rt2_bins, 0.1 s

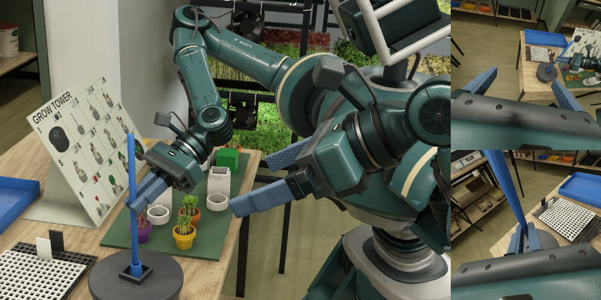R 463 -83 227, 80 33 -50, 38 -93 -1, 11. L 384 271 439, 63 -54 -56, -66 -75 0, 110. Base. Camera 622 796 737, -31 -85 -41, -94 33 4

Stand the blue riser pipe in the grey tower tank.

0 128 127 126 128 128 128 239 128 128 128 128 128 128 0 128 128 128
